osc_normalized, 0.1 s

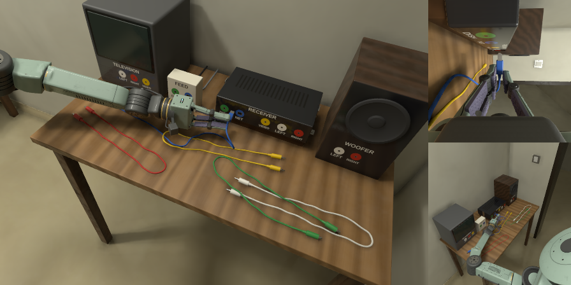R 756 -496 858, 16 -99 -4, 0 -4 100, 12. Base. Camera 164 -636 1447, 64 17 -75, 33 -94 6

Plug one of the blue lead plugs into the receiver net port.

[0.021, -0.028, -0.027, -0.008, -0.004, -0.025, 1.00, 0.000, 0.000, 0.000]
